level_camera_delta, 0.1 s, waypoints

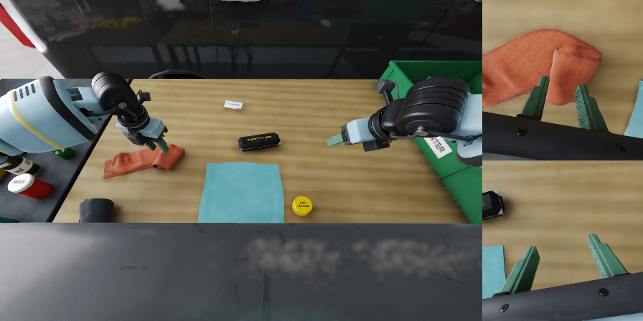R 288 378 304, -6 91 42, 98 -1 17, 65. L -265 448 330, 4 100 4, 97 -2 -24, 36. Base. Head 0 58. Camera 518, 0 85 53, 100 0 0

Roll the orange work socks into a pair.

R500500500499500500500 L521494496504500518500 B500500500
